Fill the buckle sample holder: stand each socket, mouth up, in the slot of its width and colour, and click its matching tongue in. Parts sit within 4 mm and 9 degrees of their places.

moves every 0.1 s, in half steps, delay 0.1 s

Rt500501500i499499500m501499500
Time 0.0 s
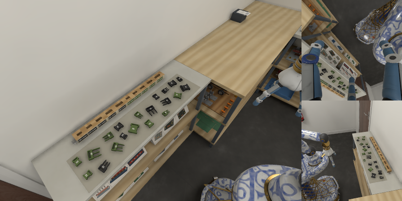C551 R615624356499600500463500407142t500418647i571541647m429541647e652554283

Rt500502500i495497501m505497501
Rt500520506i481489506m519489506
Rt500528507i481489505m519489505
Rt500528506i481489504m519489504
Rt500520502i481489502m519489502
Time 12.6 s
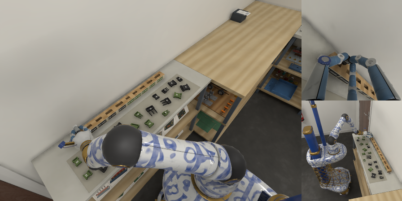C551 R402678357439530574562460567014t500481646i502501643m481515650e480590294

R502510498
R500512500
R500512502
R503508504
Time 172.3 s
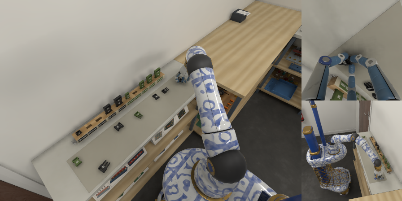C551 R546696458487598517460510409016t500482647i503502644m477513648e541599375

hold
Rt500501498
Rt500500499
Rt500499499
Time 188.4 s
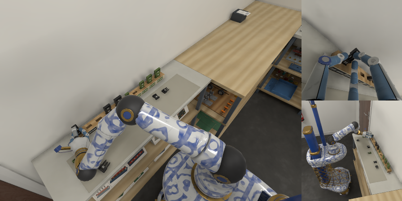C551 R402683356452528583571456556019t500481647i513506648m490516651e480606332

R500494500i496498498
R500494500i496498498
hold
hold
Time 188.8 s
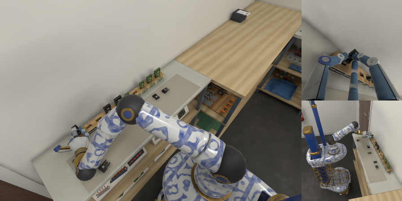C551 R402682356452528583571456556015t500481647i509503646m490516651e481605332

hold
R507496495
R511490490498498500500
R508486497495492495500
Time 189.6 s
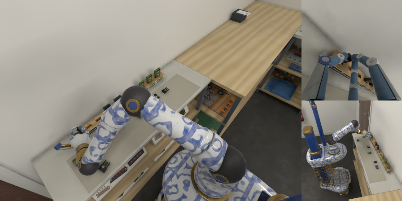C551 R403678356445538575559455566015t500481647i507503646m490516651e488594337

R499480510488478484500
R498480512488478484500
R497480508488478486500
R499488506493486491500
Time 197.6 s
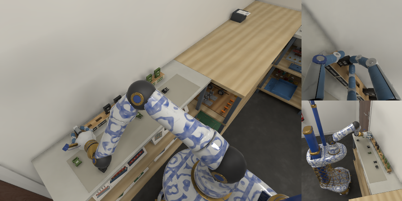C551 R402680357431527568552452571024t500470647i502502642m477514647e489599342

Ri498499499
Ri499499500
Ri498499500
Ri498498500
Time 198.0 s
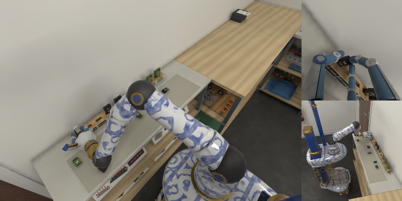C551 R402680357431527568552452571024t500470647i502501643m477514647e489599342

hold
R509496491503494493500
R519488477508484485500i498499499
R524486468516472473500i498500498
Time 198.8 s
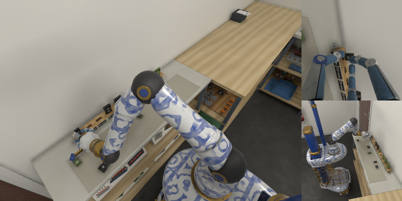C551 R407678347423541549500424565022t500471647i501501642m477514647e495583336

R507502467541446446500
R506504469539444448500
R506506469539444450500
R504506469538442452500
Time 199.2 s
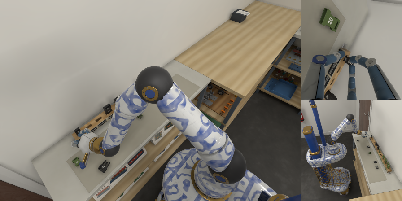C551 R408679341424556534455418535023t500471647i502501643m476514646e498576330

R502506469538440452500
R502506469536438452500
R500508470536438454500
R500510472534436457500
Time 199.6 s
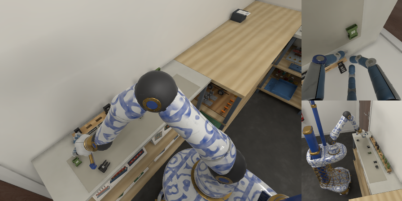C551 R409681333435573519424436486023t500471647i502501643m476514646e499570319

R500510472532434457500
R500510472532434457500
R500512472532434457500
R498514474530434457500
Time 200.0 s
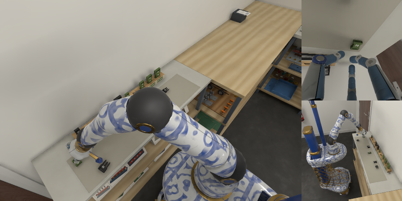C551 R409684327452587511429469437023t500471647i502501643m476514646e496571306

R499516476528434458500e468532472
R497518478525438460500e466536477
R497518480521446465500
R498520486516460473500
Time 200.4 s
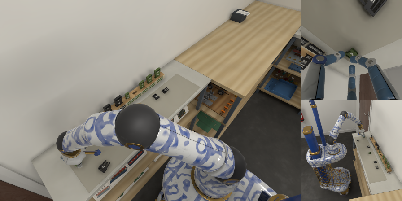C551 R409688321477597512466504406023t500471647i502501643m476514646e488579299

R501522490510474482500
R501518494505488489500
R500508498501496496500
hold
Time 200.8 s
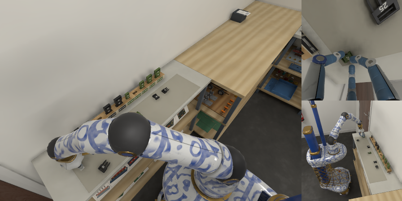C551 R409692320485598514479511403023t500471647i502501643m476514646e484583298

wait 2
R502502498
R503504493
R505506491500502500500
R503508495
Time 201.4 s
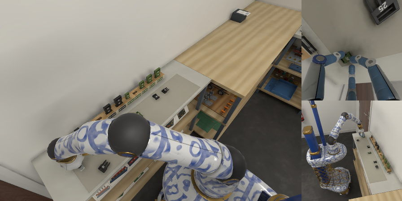C551 R410692319484598514479510403023t500471647i502501643m476514646e484583298

R502510500
R502512500
R502510500
R500508500
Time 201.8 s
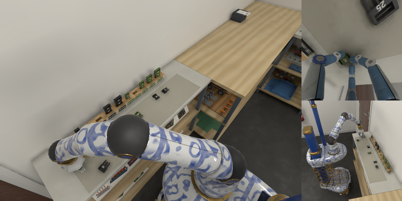C551 R410694319485598514478511403023t500471647i502501643m476514646e484584298

R500506502
R500504500
hold
hold
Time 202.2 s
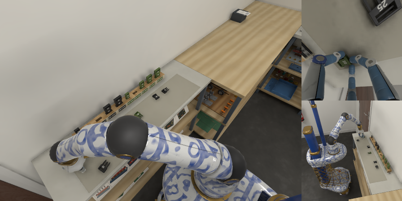C551 R410696319485598514478511403023t500471647i502501643m476514646e483584298

hold
Rt500504501m503498501
hold
Rt500505500
Rt500505499m503497500
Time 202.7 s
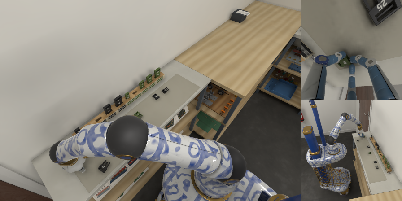C551 R410696318484598514478510403020t500475647i502501643m477514648e483584298

Rt500505499m504496499
Rt500507499
Rt500507498m505495498
Rt500507498m505494498
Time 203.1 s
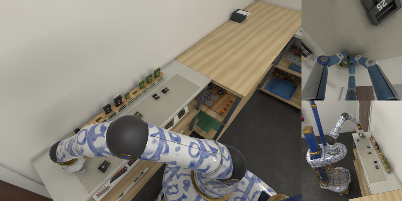C551 R410696318484598514478510403017t500479647i502501643m477514648e484584298

Rt500507497
Rm505493498
Rt500506497
Rt500505497m504492498
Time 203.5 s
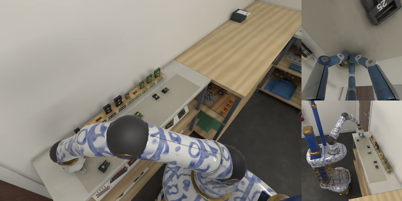C551 R410696318484598514478510403017t500480647i502501643m477514648e484584298

R502498502t500504497
R508486513494508501500t500503498
R516472526484518504500
R530466540468532505500t500503500
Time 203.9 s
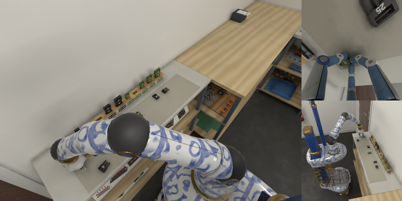C551 R412693321484598510472505404018t500479646i502501643m476513648e486581301

R542470555456546504500
R550474564446554506500
R554476567443558508500
R556478569441560511500
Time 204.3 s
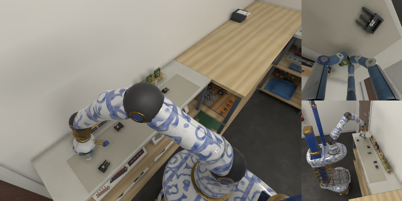C551 R421687332478596483440473425018t500478647i502501643m475512648e495575322

R558482568441562512500e565490604
R558486568443562514500
R558488568446562516500
R556488569448564518500
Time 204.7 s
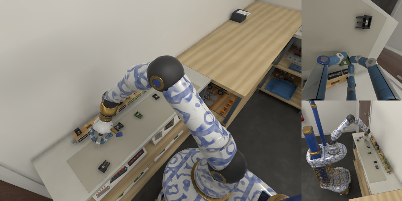C551 R431684344459584464422447467018t500478647i502501643m475512648e506573337

R558488568450566519500
R558488568454566521500
R558490568457568522500
R556490569459568524500e584514549
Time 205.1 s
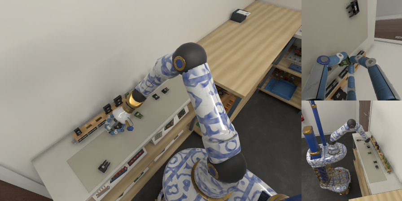C551 R444681361427561468431435532018t500478647i502501643m475512648e529575356

R559490572461570526500e576516540
R559490576465572525500
R558490583469574525500
R559492587473576522500
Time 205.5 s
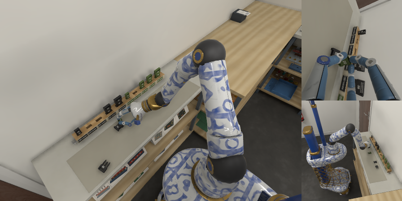C551 R456678378409541499472440575018t500478647i502501643m475512648e544578362

R558492593477576522500
R557492605481576523500
R555494613485576520500
R543498617490568518500e503522518
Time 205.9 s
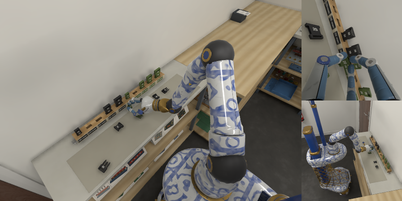C551 R469676400415530543525452584018t500478647i502501643m475512648e549580365

R531500617496558517500e495530521
R511504604502540512500e487536524
R494508584505524509500e485538524
R482508557507512505500
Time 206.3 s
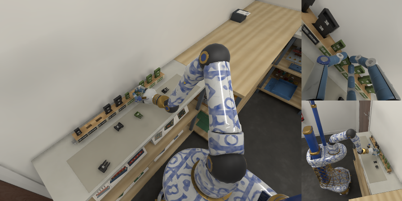C551 R473677423429524566553456572018t500478647i502501643m475512648e548587370

R481508535505506503500
R484504514
hold
R498500500
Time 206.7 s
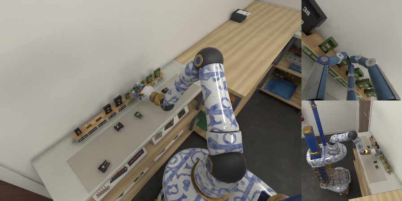C551 R471678428430521569556455570018t500478647i502501643m475512648e546590372

hold
hold
hold
R498500498
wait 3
R500498498504500499500
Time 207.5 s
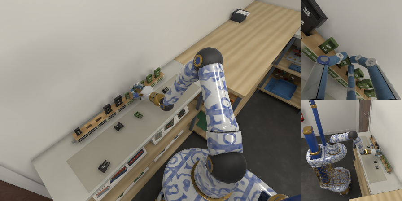C551 R471678427430521569555455570018t500478647i502501643m475512648e546590372

R498500498508500497500
R498500498511502494500
R500500498513502492500
R500502498511502494500
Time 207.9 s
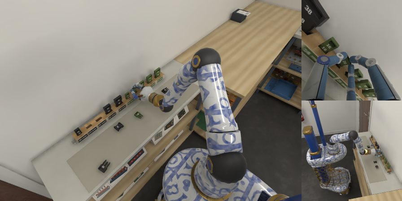C551 R470678427431519570554449567018t500478647i502501643m475512648e544591372

R500504500506500497500
R500506502
R503504504
R503504504
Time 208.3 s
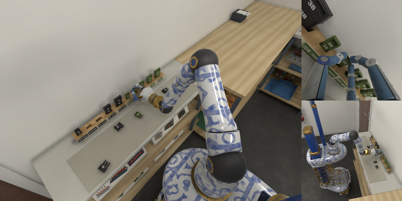C551 R470679427432518571553446565018t500478647i502501643m475512648e542592372

R502506502
R500506498502500498500
R497508496505500495500
R495508497509500493500
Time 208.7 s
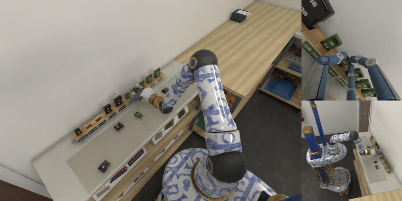C551 R471681427432518571552444564018t500478647i502501643m475512648e542593373

R495510495509500491500
R495510497507500493500
R498510498505502495500
R500508498
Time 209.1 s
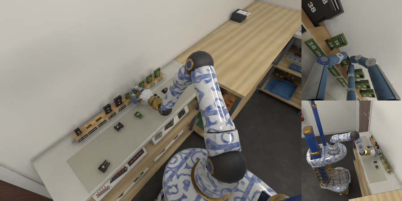C551 R470683427433518572549438561018t500478647i502501643m475512648e539595373

R500506498
hold
hold
R500500500
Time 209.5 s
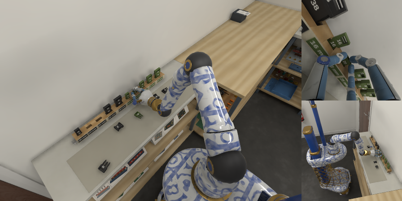C551 R470684426434518573549437560018t500478647i502501643m475512648e538596373

hold
Rt500496499m499504499
Rm500505499
Rm500506499
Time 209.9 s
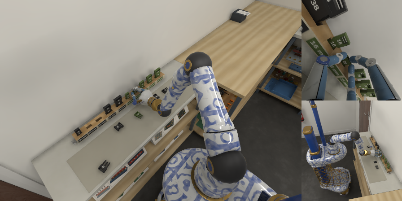C551 R470684426434518573549437560021t500475646i502501643m476515647e538596373

Rt500495500m500503499
Rm500499499
Rt500498500m500497499
Rm500497500
hold
